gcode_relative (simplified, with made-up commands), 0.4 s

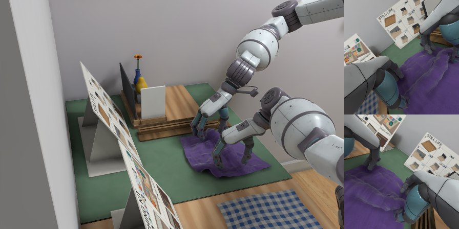R 664 -78 43, 1 1 -100, 88 47 1, 62, tips 21 17 153, 30 99 155, 6 100 155. L 591 86 45, 2 1 -100, -97 -25 -2, 63, tips 21 -16 153, 30 -100 155, 5 -99 154. Base. Camera 705 1078 807, 8 -85 -51, -100 -10 1

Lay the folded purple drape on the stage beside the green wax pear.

T1 G91 G1 X1.1 Y0.9 Z-2.7 A0.0 B0.0 C0.0 S62.5
T2 G91 G1 X-0.1 Y-0.1 Z-3.9
